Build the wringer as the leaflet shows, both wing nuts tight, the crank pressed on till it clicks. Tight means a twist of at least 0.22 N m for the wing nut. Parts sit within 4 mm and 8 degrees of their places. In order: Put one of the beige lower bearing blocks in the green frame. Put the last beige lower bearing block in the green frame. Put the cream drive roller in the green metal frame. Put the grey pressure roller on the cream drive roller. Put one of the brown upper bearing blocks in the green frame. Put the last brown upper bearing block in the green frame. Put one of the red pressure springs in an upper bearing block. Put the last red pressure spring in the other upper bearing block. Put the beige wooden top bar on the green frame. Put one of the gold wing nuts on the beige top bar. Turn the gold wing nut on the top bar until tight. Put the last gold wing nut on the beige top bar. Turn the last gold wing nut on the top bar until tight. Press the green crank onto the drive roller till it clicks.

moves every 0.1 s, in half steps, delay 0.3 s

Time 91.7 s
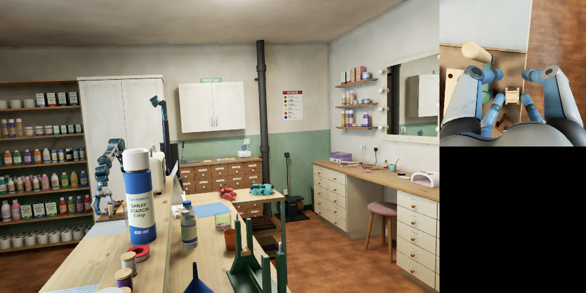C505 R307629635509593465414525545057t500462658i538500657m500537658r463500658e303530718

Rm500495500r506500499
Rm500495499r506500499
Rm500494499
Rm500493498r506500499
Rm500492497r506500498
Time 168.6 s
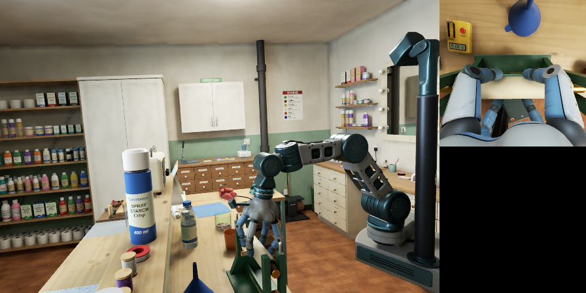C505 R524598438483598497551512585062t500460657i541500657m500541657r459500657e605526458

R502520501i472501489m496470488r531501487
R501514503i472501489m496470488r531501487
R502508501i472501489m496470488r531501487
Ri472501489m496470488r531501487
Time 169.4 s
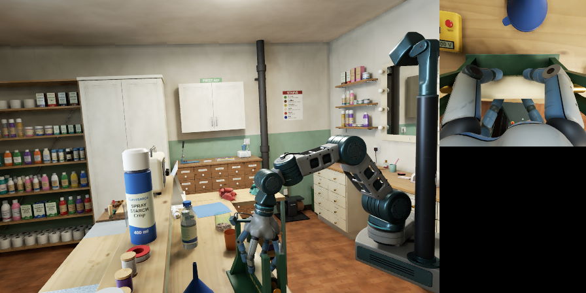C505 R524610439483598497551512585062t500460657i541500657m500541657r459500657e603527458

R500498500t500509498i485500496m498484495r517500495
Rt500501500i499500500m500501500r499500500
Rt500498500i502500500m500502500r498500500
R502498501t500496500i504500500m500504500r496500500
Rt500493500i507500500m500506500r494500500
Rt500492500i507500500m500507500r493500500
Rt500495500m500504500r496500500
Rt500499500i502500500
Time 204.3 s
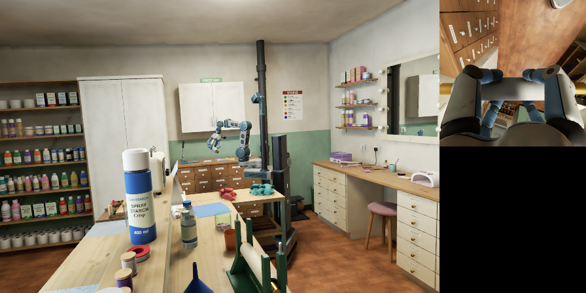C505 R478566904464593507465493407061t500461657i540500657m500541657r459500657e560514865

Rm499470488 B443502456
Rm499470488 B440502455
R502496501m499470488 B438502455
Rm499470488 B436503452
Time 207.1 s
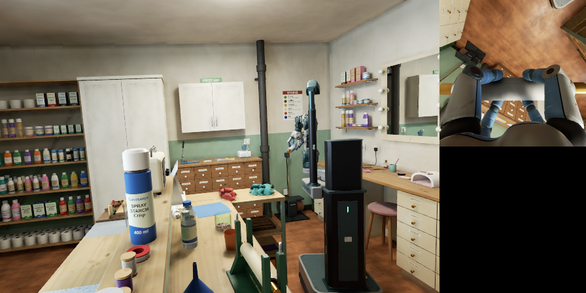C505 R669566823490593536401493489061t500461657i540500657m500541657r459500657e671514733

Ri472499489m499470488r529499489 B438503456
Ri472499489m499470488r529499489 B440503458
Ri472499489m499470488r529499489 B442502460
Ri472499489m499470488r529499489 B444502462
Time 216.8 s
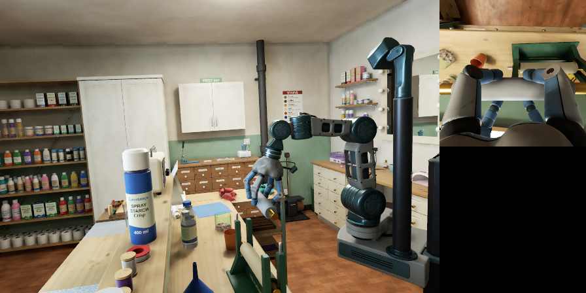C505 R532570470470595501447484417061t500461657i540500657m500540657r459500657e624513479

R473508411496496486500i472497489m499470488r529497489
R479508430498496487500i472497489m499470488r529497489
R487508451499496489500i472497489m499470488r529497489
R492506474498498493500i472497489m499470488r529497489
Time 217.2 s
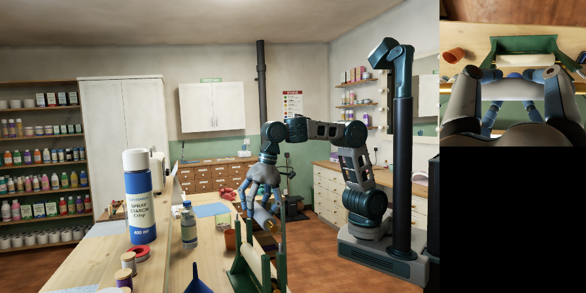C505 R526572448476597497448484416061t500461657i540500657m500540657r459500657e612515472

Ri472497489m499470488r529497489
R500496500i472497489m499470488r529497489
Ri472497489m499470488r529497489
Ri472497489m499470488r529497489
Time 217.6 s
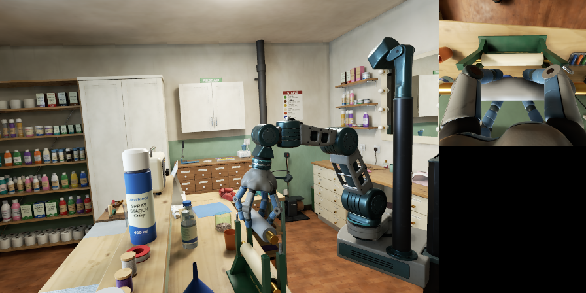C505 R524574438483599496448488416061t500461657i540500657m500540657r459500657e601520466

Ri472497489m499470488r529497489
Ri472497489m499470488r529497489
Ri472497489m499470487r529497488
R501498503i472497489m499470487r529497488
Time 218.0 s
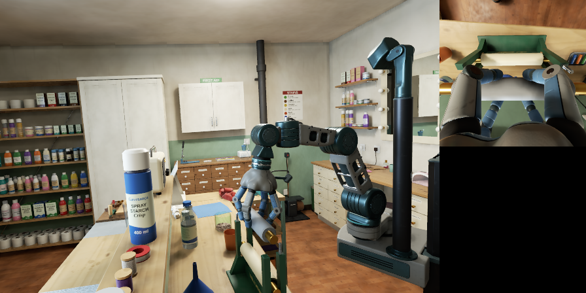C505 R523574438483598496448487416061t500461657i540500657m500540657r459500657e601520467

Ri472497489m499470488r529497489
Ri472497489m499470488r529497489
Ri472497489m499470487r529497488
Ri472497489m499470487r529497488
Ri472497489m499470487r529497488
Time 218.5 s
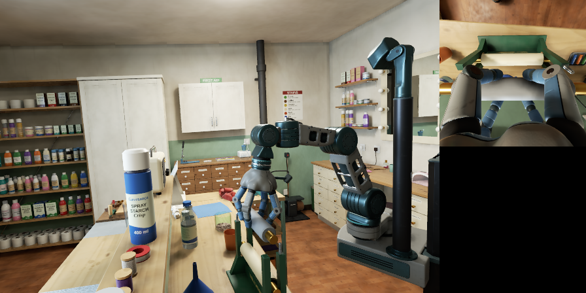C505 R523575439483598496448487415061t500461657i540500657m500540657r459500657e601520467

R504498501i472497489m499470487r529497488
R505506504i472497489m499471487r529497488
R505514504i472497489m499471487r529497488
R503522503i472497489m499471488r529497489
R502528501i472497489m499471488r529497489
R502528501i472497489m499471488r529497488
R502526501i472497489m499471488r529497488
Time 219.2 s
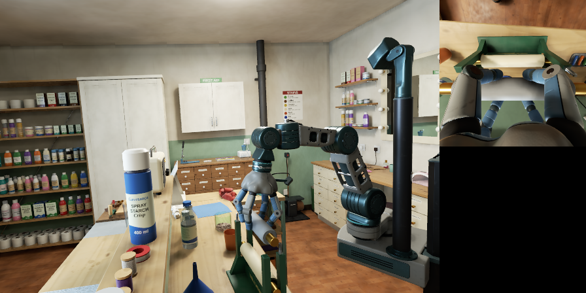C505 R524577439483598496448487415061t500461657i540500657m500540656r459500657e602520467

R501526503i472497489m499471488r529497488
R501530503i472497489m499471488r529497488e503502492
R500536500i472497489m499471488r529497488
R503544499i472497489m499471488r529497488
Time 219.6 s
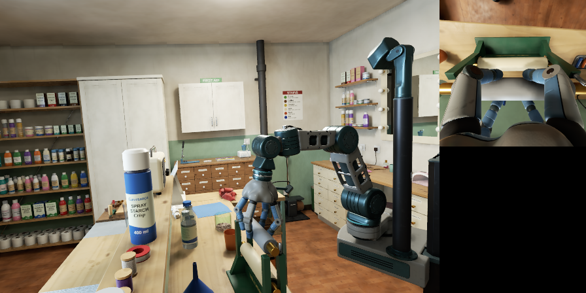C505 R524584439483598496448487415061t500461657i540500657m500540656r459500657e602519468

R501542503i472497489m499471488r529497488
R501536503i472497489m499471488r529497488
R502526501i472497489m499471488r529497488
R502520501i472496489m499471488r529497488
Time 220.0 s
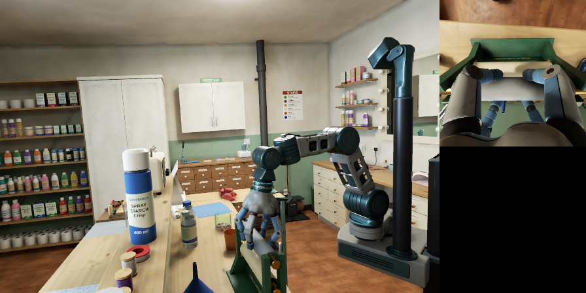C505 R524593439483598496448487415061t500461657i540500657m500540656r459500657e602520467

R502514501i472496489m499471488r529497488
R500508500i472496489m499471488r529497488
R502502501i472496489m499471488r529496488
Ri472496489m499471488r529496488
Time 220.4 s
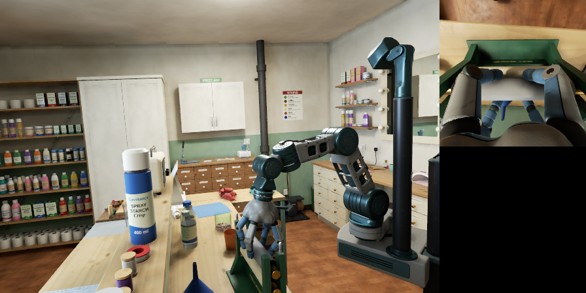C505 R524599439483598496448487415061t500461657i540500657m500540656r459500657e602520466

Ri472496489m499471488r529496488
Ri472496489m499471488r529496488
R500500500500500500500t500516495i475497490m499474490r526497490
Rt500507498i488498496m500488496r512498496
Rt500499500i501500500m500501500r499500500
Rt500497500i503500500m500502500r498500500
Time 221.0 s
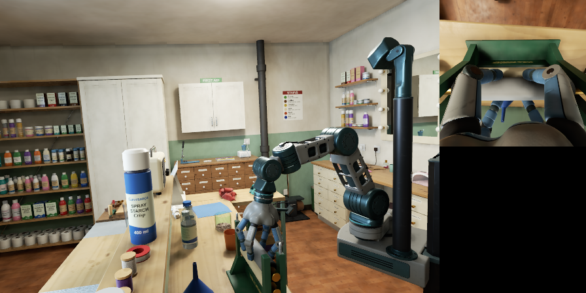C505 R524600439483598496448488415061t500461657i540500657m500540656r459500656e601521466

R502498501t500496500i504500500m500504500r496500500
Rt500492500i507500500m500507500r493500500
Rt500492500i508500500m500508500r492500500
Rm500505501r495500501
Rt500499501i502500501m500502501r499500501
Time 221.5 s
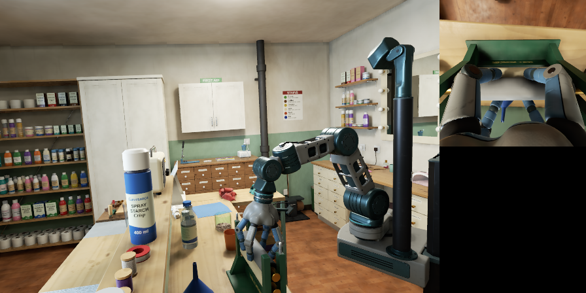C505 R524600439483598496448488415067t500457657i543500657m500543657r456500657e601521466

Rm500500501
Rt500501500m500499500
hold
hold
hold
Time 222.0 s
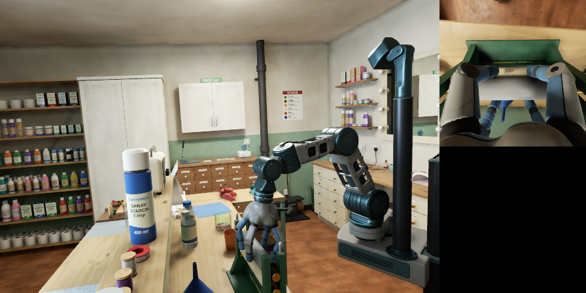C505 R524600439483598496448488415080t500451657i550500658m500549657r451500658e601521466

hold
R500500500
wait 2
R500496500
R500490500
R500474500
R500458500
R500440500
R501430503
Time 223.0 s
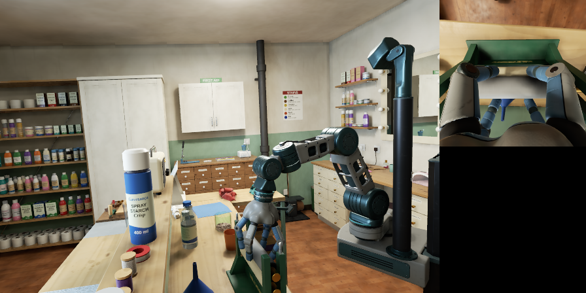C505 R524599439483598496448488415080t500451657i550500658m500549657r451500658e601521466

R504428514502498501500
R508434528504494501500
R515448551503490505500
R520464572503488509500
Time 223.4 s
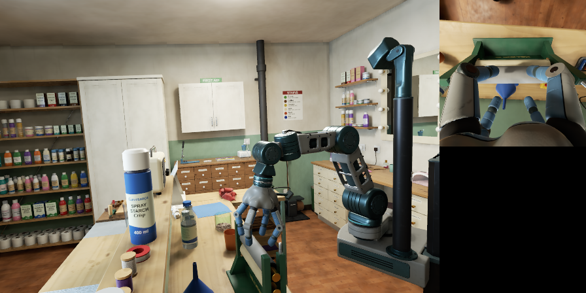C505 R524586439483598496448487415080t500451657i550500658m500549657r451500658e603520467

R526478593506486513500e566476535
R530488601508484513500e571480534
R533492604509482509500e563486532
R532490608511482504500
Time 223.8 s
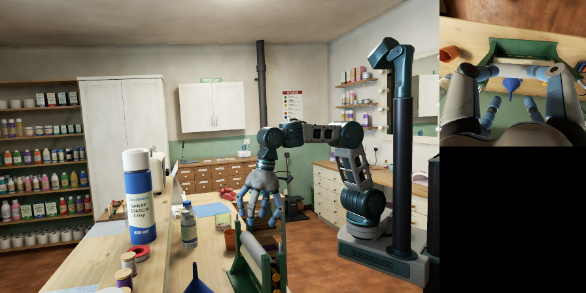C505 R527576452478597497456487411080t500451657i550500658m500549657r451500658e609516473

R529490609514484503500
R528490606515484501500
R528490604515482501500
R528492606513482498500
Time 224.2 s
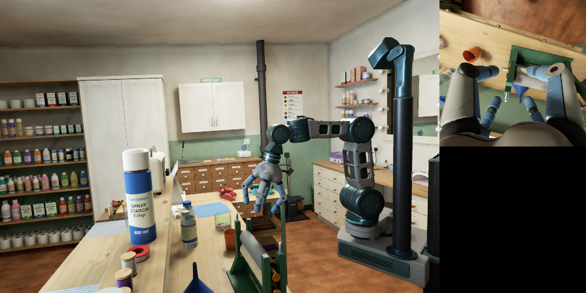C505 R534574474472596500469491406080t500451657i550500658m500549657r451500658e623513480

R530492607514484496500
R530490607512484496500
R528490604512484496500
R528492606512484496500e499502508
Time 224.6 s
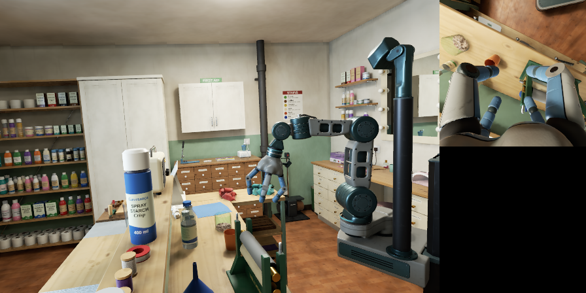C505 R540572496471596505482500402080t500451657i550500658m500549657r451500658e630513485

R528492606511484497500
R528490606513482500500
R527490608512482502500
R530492607512484502500
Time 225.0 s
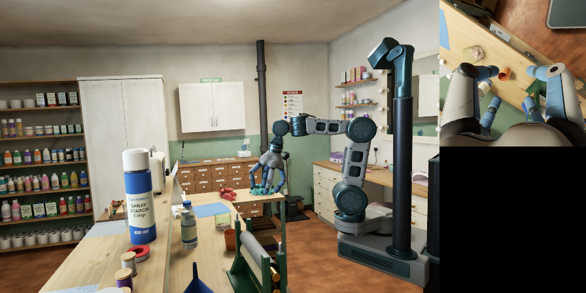C505 R546570519472596510494508401080t500451657i550500658m500549657r451500658e632513488

R530490605512484502500
R531490603510484501500
R528492592510486501500
R525494578508488501500
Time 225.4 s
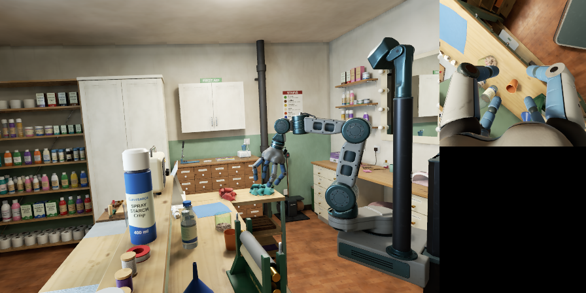C505 R552568541470594514507517402080t500451657i550500658m500549657r451500658e631514492

R516494554506492500500
R509496535504494499500
R505498516
hold
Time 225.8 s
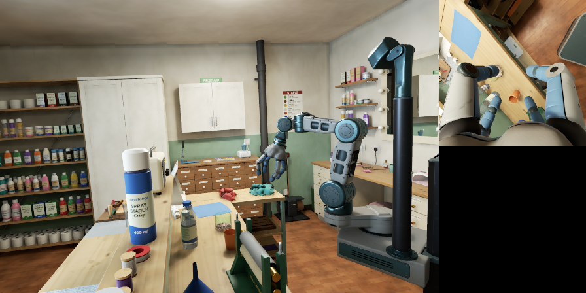C505 R557567560468593517517523404080t500451657i550500658m500549657r451500658e629514498

hold
hold
B501500498
B504500493
B509500485
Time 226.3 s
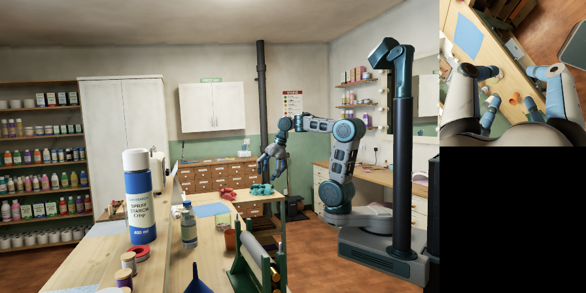C505 R558566563468593518519525405080t500451657i550500658m500549657r451500658e628514500

B514500477
R499502504 B519499469
B523499462
B527499456
